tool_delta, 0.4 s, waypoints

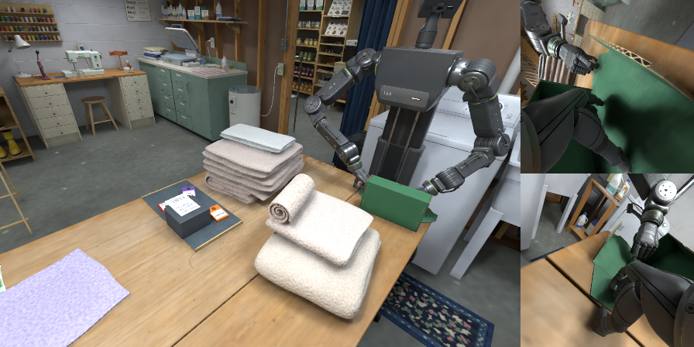R 499 656 973, 4 100 -5, 75 -6 -65, 20, tips 13 16 90, 14 60 90, 5 37 62, -8 34 55, -18 33 50. L 614 645 823, -26 90 -34, 80 0 -60, 65, tips 12 13 102, 12 -93 102, 5 -37 62, -8 -34 56, -18 -33 50. Base. Camera 654, 2 51 86, 100 -3 0

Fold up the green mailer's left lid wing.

R500513502499500500502t500501501i499504502m500500500l500500500 L505500507501501501485t510487504i506511504m500500501r500500500l500500500 B500500500
